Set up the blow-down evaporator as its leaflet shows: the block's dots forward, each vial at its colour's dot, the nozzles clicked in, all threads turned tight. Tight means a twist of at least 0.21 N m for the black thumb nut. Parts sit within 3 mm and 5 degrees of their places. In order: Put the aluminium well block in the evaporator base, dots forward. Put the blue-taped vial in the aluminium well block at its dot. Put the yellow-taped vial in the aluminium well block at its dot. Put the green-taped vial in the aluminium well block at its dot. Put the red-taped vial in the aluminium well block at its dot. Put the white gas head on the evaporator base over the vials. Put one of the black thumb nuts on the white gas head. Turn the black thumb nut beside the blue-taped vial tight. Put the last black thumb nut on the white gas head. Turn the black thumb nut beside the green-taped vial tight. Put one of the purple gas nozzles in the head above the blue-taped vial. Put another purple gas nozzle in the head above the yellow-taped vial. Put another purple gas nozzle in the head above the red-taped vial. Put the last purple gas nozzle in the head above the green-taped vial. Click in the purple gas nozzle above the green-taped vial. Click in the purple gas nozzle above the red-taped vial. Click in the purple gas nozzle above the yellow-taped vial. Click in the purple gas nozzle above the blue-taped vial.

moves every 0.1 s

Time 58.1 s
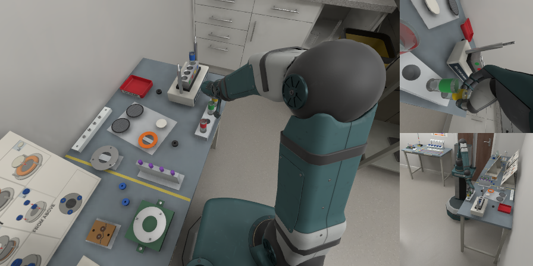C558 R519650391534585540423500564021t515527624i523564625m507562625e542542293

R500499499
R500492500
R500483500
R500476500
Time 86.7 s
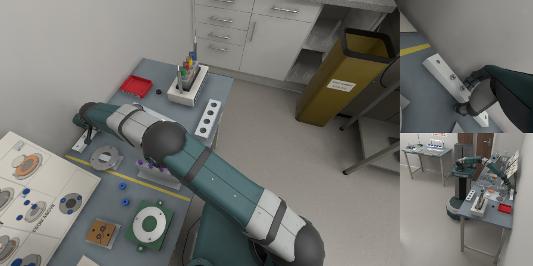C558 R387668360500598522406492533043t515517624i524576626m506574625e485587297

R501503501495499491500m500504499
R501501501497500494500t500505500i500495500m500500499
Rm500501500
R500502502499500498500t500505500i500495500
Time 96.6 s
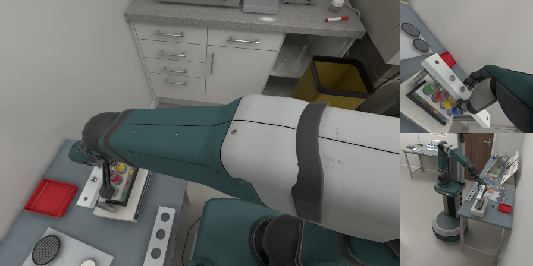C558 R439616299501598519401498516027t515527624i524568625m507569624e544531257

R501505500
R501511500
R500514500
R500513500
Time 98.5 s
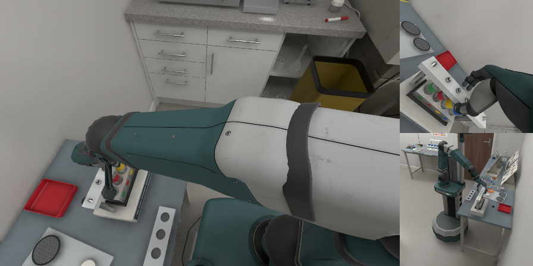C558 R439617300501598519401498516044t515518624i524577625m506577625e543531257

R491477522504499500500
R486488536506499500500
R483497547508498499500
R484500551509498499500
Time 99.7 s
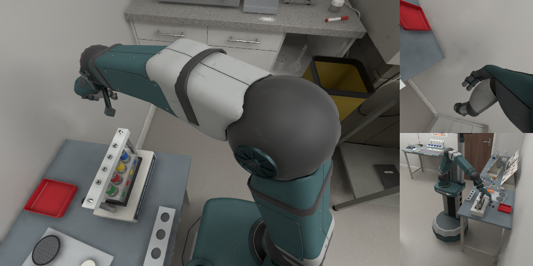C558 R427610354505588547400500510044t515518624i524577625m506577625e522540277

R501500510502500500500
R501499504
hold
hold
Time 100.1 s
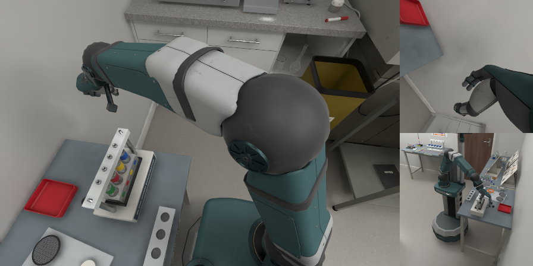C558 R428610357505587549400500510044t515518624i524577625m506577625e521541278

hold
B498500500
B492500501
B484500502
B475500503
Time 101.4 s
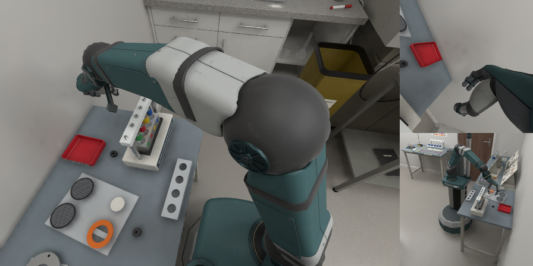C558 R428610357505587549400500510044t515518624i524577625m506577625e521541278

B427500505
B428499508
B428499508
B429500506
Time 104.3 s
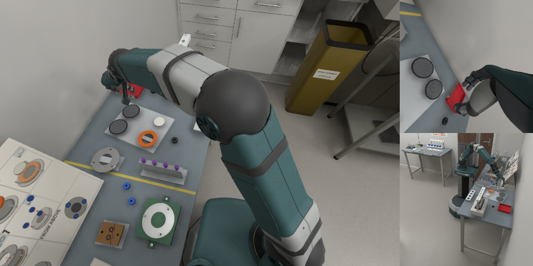C558 R432629380511590543404500526044t515518624i524577625m506577625e513552293

R512532541498508501500
R513532541498508501500
R513531541498508501500
R513531541498508501500
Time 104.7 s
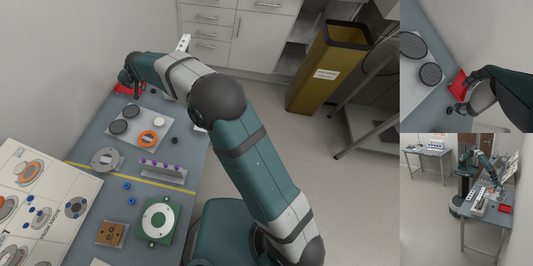C558 R437643397515591538407500538044t515518624i524577625m506577625e510564305

R513532541498508501500
R514531540499507501500
R512527535499506501500
R509521527499505501500
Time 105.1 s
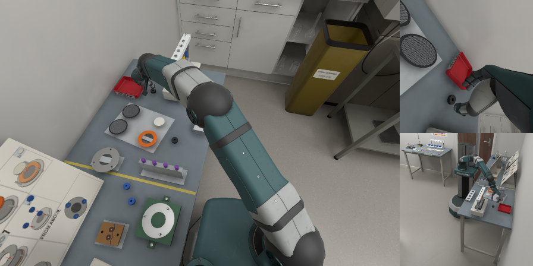C558 R442656413518593533412500547044t515518624i524577625m506577625e508579316

R506514518500503501500
R504507510500502501500
R502502504
hold
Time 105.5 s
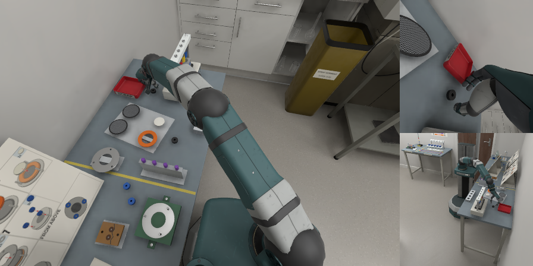C558 R444660418518593532414500551044t515518624i524577625m506577625e508586320

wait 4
R500500500
hold
hold
R499506500
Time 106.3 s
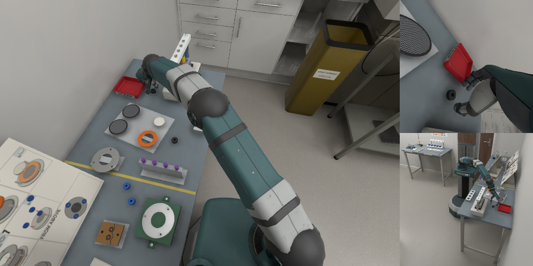C558 R444660418518593532414500550044t515518624i524577625m506577625e508586320

R498512500
R499516500
R500516500
R500515500
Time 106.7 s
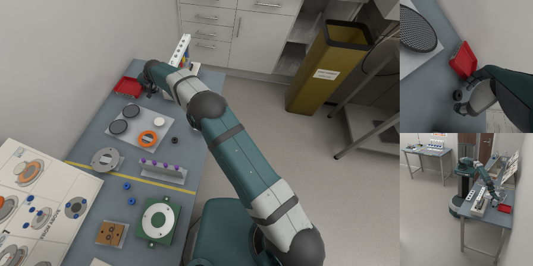C558 R443666419518593532414500550044t515518624i524577625m506577625e507589320

R500513500
hold
hold
R500502500i500500501
Rt500505500i500496501m500495500
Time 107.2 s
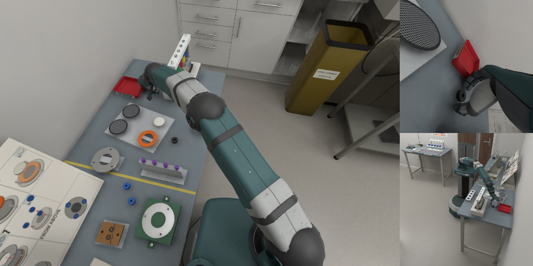C558 R443669419518593532414499550043t515518624i524576625m506576625e507591321

R501502500
Ri500495500m500495500
Rt500504500i500494500m500495500
Ri500494499m500495500
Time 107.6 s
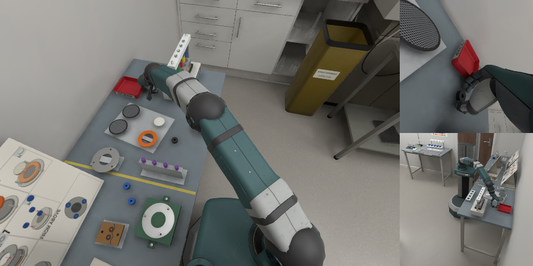C558 R443668419518593532414499550033t515523624i523572626m506569625e507591321

Rt500503500i500494500m500495500
Rt500504500i501494500m500495500
Rm500495500
Rt500504500i500493500m500495500
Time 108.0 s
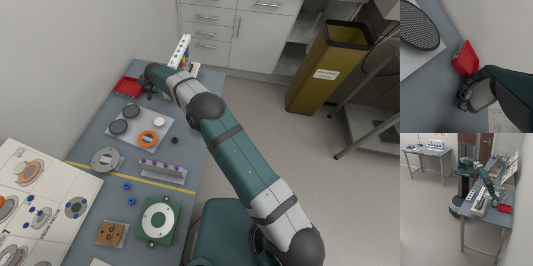C558 R443668419518593532414499550024t516526624i524567626m506564626e507591321

Rt499499500i500493500m500500499
Ri500493499m500501499
Rt500504499i500497499m500497499
Rt501511498i499496498m500495499
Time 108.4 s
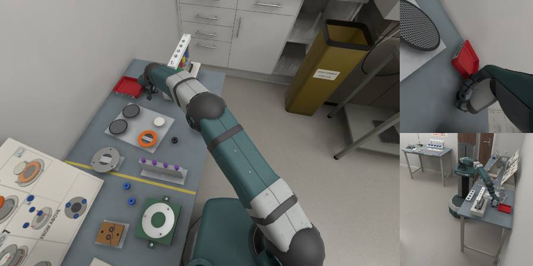C558 R443668419518593532414499550023t515525624i524563626m506563625e507591321

Rt502516496i499495498m500493498
Ri499493498
Rm500493498
hold
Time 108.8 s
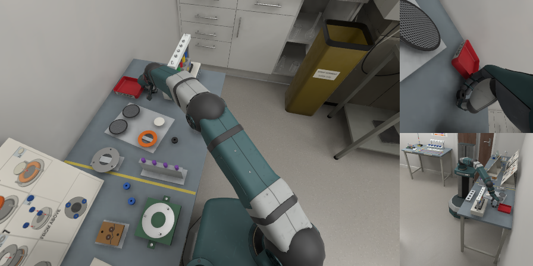C558 R443668419518593532414499550020t515528624i524564626m507562625e507591321

hold
R501494500
R502483500
R505467500
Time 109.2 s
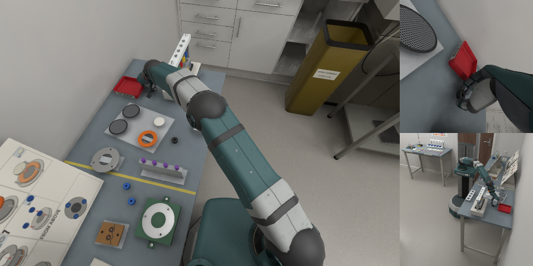C558 R443664418518593532414500550020t515528624i524564626m507562625e508589320

R509455499t501509498i499494498m499495498
R513449498500501500500
R515447498500502500500
R516447498
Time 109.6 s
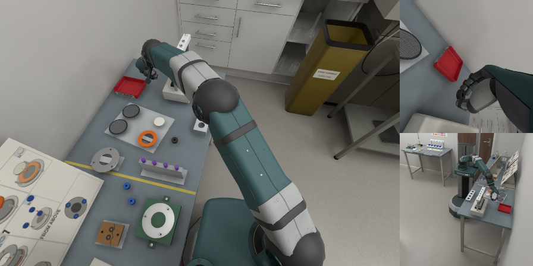C558 R449643418519593532415499552020t516528624i524564625m506562625e512576317

R517447498499502500500
R519448498499502500500
R522449498500503500500
R528453498500503500500
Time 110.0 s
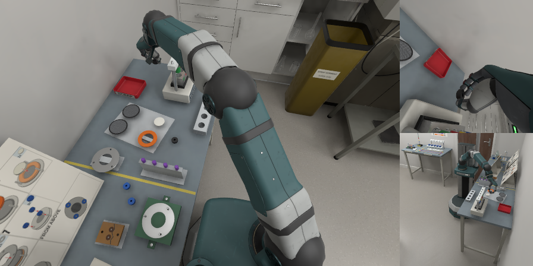C558 R457621417520593531416499555019t515528624i524564626m506560625e517566312

R535458498500504500500
R543468497499506500500
R549476497499507500500
R553485496500507500500
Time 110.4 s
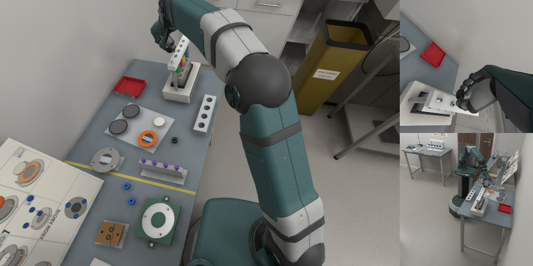C558 R475608415522593529421499562019t515528624i524564626m506560625e526555306

R555492494500507499500t501511498
R556496492500508499500t501509498m500498499
R554498491500508500500t501510497i499493498
R549500490499507500500t501511497i499492498m500496498
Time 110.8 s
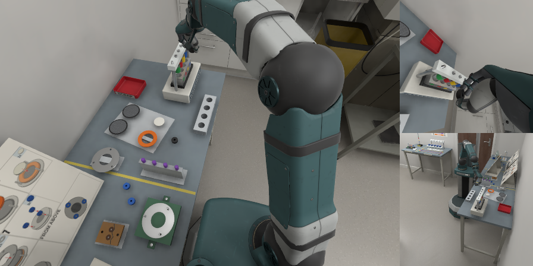C558 R498607412525593527429499570019t515528624i524564626m506560625e536546298

R541500491499506499500t501510497m500497498
R528500494500504499500t501511497i498492498m500496498
R516499496500502500500t501510498m500497499
R508500498t501508498i498493498
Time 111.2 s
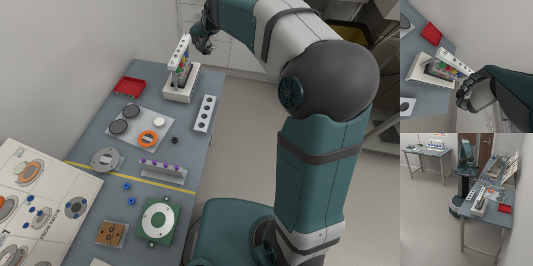C558 R508607409527593525432500574019t515528624i524565626m506560625e541542294

hold
hold
hold
B502500499
R500500500500500500500 B508500495
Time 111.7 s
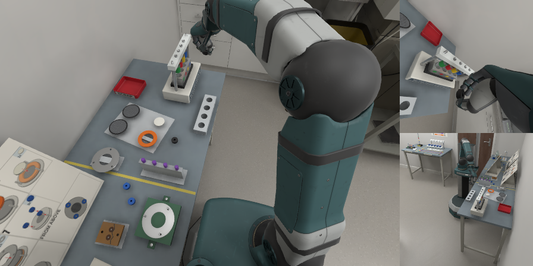C558 R508607409527593525432500574019t515528624i524565626m506560625e541542294

B517500490
R501501502 B527500484
B535499479
R501500501 B543499473
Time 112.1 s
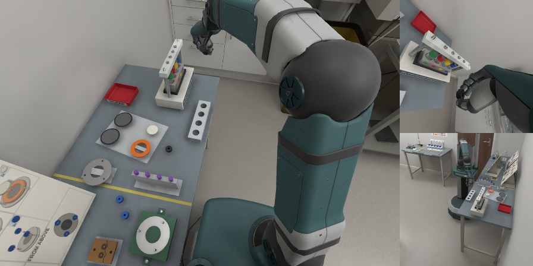C558 R508607409527593525432500574019t515528624i524565626m506560625e541542294

B550499470
B557498467
B562498463
B566498461
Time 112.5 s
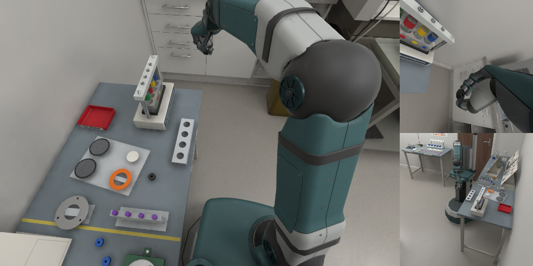C558 R508607409527593525433500574019t515528624i524565626m506560625e541542294

B569497459
R501500500 B571497457
B572497458
B571497459
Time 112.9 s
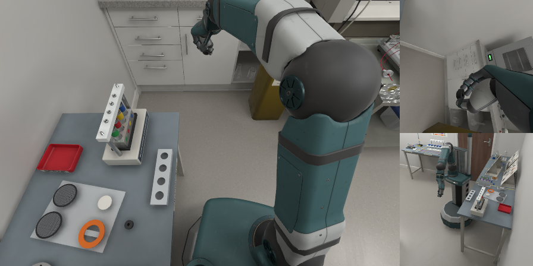C558 R508607409527593525433500574019t515528624i524565626m506560625e541542293

B570497459
B567497461
B563498463
B558498467
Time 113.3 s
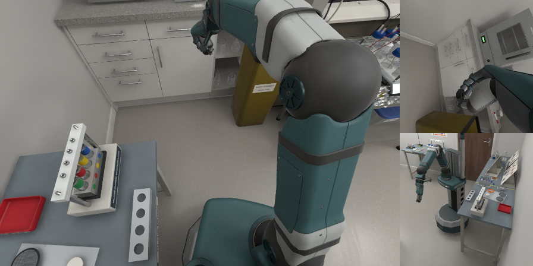C559 R508607409527593525433500574019t515528624i524565626m506560625e541542293

B552498470
B545498473
B537499479
R499499499 B528499485
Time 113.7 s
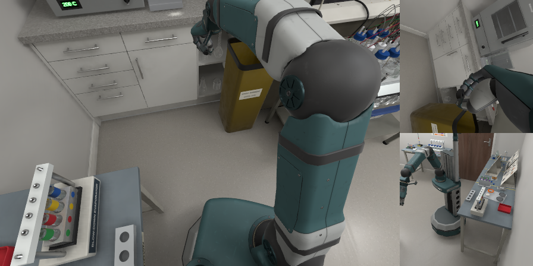C559 R508607409527593525433500574019t515528624i524565626m506560625e541542293

R498499499 B520499489
B511499494
B503499500
B499499506
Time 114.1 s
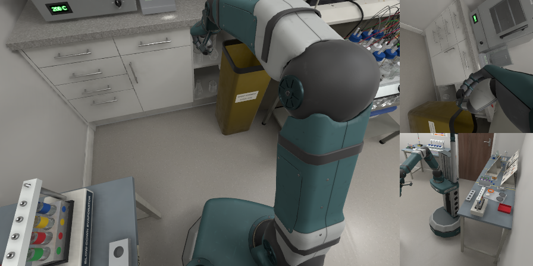C559 R508607409527593525432500574019t515528624i524565626m506560625e541542293

B499499513
B500499522
R500500500 B500499531
B500499539
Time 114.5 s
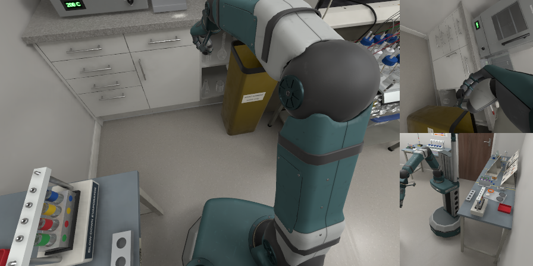C558 R508607409527593525432500574019t515528624i524565626m506560625e541542293

R499500499 B500499546
B500499553
B501499559
B501499565
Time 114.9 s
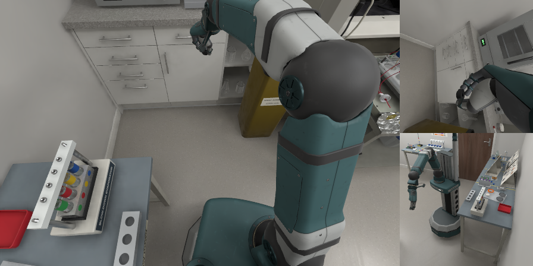C558 R508607409527593525432500574019t515528624i524565626m506560625e541542294

R500500500 B500499570
B500499575
R499499499 B500499578
B501499581
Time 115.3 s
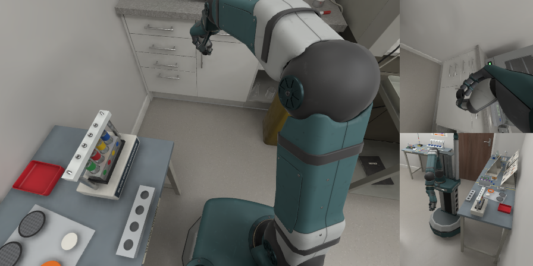C558 R508607409527593525432500574019t515528624i524565626m506560625e541542294

B501499583
B501499585
B501499586
B501499586
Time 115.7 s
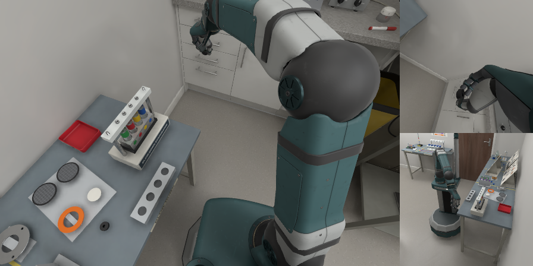C558 R508607409527593525432500574019t515528624i524565626m506560625e541542294

B501499585
B501499584
B501499581
B501499578
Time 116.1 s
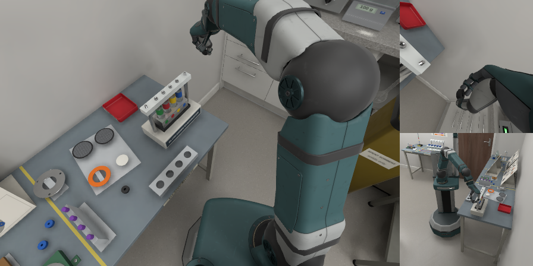C558 R508607409527593525432500574019t515528624i524565626m506560625e541542293

B501499574
B501499569
B501499564
B501499558
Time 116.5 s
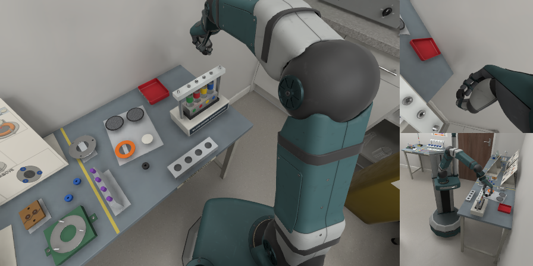C558 R508607409527593525432500574019t515528624i524565626m506560625e541542293

B501499552
R500500500 B501499545
R501500500 B501499538
B501499531
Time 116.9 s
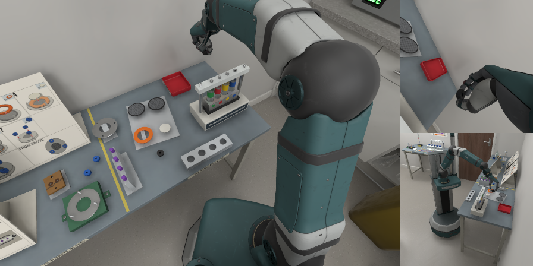C558 R508607409527593525432500574019t515528624i524565626m506560625e541542294

B501499523
B500499514
R501500500 B500499506
hold
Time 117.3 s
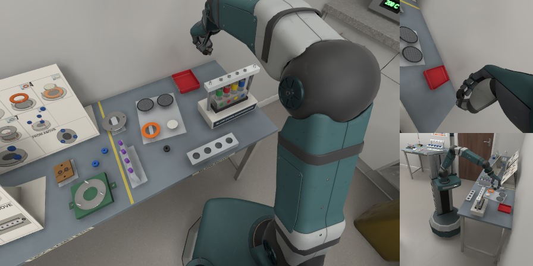C558 R508607409527593525432500574019t515528624i524565626m506560625e541542294

hold
hold
hold
R510500499501501500500 B500500500
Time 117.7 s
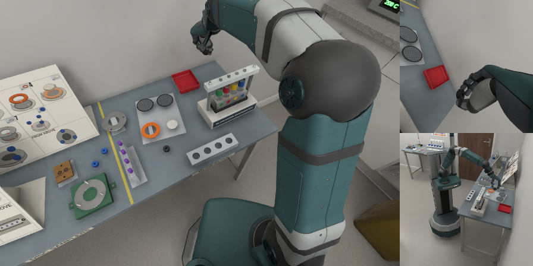C558 R508607409527593525432500574019t515528624i524565626m506560625e541542293

R522501499502502499500
R536502498503503498500
R546503496504504497500
R552503494505504497500
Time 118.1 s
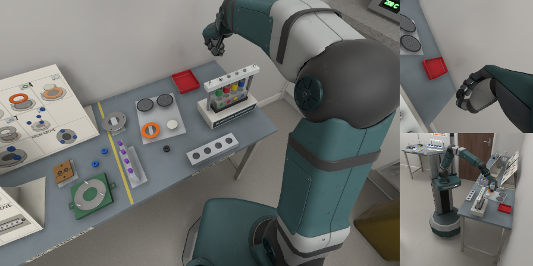C558 R521608408530591528436498576019t515528624i524565626m506560625e545539289

R554503492505505496500
R554503490504505496500
R552503488504505496500
R546503488504504496500
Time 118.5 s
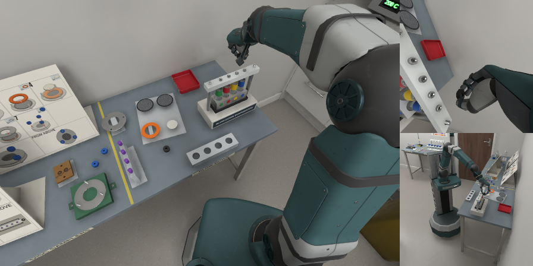C558 R543609405537587532441496581019t515528624i524565626m506560625e550536282

R538502490503503496500
R526502493502502497500
R516501495
R508500498500501499500
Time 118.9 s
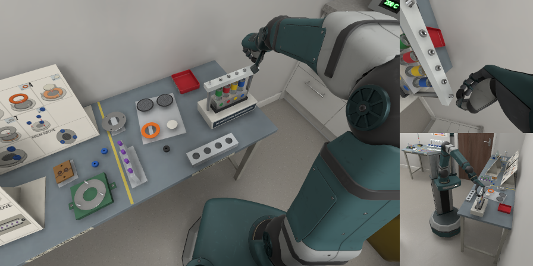C558 R555610401542584533443495582019t515528624i524565626m506560625e552535279

hold
hold
hold
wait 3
R500504499501500500500
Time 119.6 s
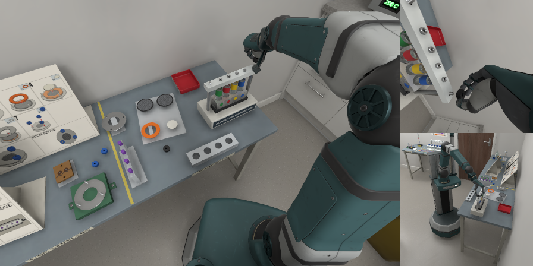C558 R555609401542584533444496583019t515528624i524565626m506560625e553535279

R499508499t500508499i499492498m501498499
R499509499
R500508500
R500508500
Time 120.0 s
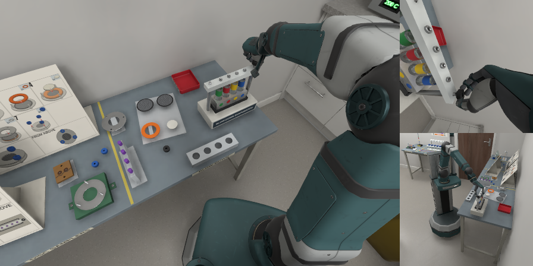C558 R555613401542584534444495582020t515528625i524564626m506560625e553535279

R500507500
R500506499t502510497m500496498
Rt502511497i498491497
Rt502512496m500495498
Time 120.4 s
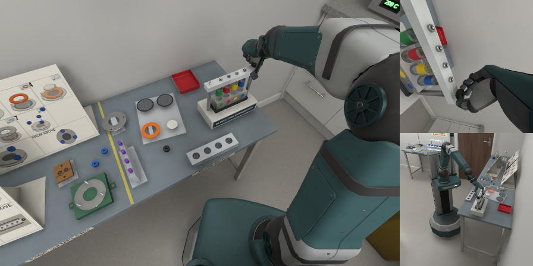C558 R555614401542584534444495582019t515528624i524564626m506560624e553535280

Rt501512497
Rt501509498i499493498m500497499
Rt500503500i500498500m500499500
Rt500499500i500501500m500501500
Rt500497500i500503500m500504500
Rt500495500i500505500m500506500
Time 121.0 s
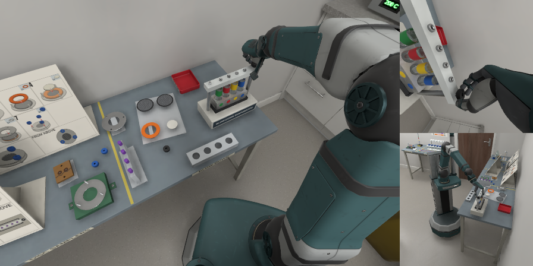C558 R555614401542584534444495582022t515526625i525566626m506561624e552535280

Rt500493500i499508500m500512501
Rt500496500m500512502
Ri499503500m500506501
hold
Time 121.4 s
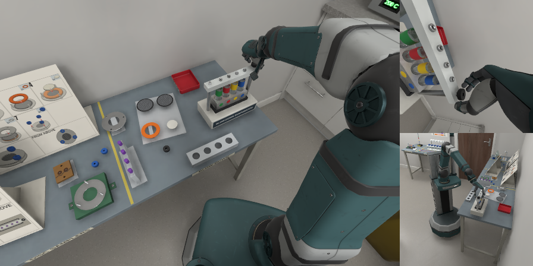C558 R555615401542584534444495582037t515521625i523573626m506573625e553535280

Ri500499500m500499500
hold
R500500501499503503500
R501499502497506506500
R501499502496508508500
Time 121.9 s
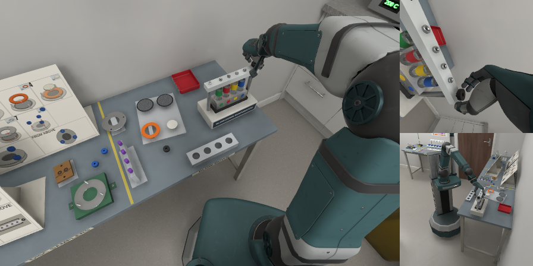C558 R555615401539587529449494586037t515521625i524573626m506573625e553535281

R501499501496508508500
R501499501496508508500
R501500501496508508500
R501500501496508508500
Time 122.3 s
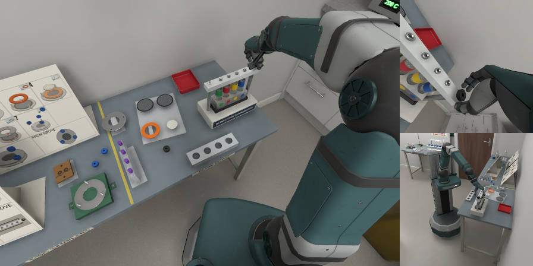C558 R555615401531593520460494591037t515521625i524573626m506573625e553536283

R501500500496508507500
R502499501496509507500
R502499501496509508500
R501499501496509507500
